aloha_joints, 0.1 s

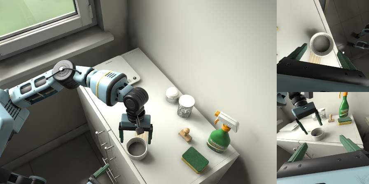R joints 117 17 -68 87 -104 37 1, 654 111 108, 40 85 -33, 91 -42 0, 108. L joints -28 145 67 59 125 -84 -61, 676 284 75, 5 -28 -96, -99 -16 0, 101. Torso joints 210. Camera 789 -163 984, -14 60 -79, 98 22 0
[-0.486, 2.528, 1.171, 1.022, 2.184, -1.475, -1.067, 0.92, 2.041, 0.295, -1.182, 1.512, -1.809, 0.649, 0.017, 0.98, 0.210]

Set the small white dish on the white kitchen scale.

[-0.491, 2.536, 1.174, 1.011, 2.188, -1.467, -1.059, 1.00, 2.040, 0.295, -1.182, 1.511, -1.808, 0.649, 0.016, 0.98, 0.210]
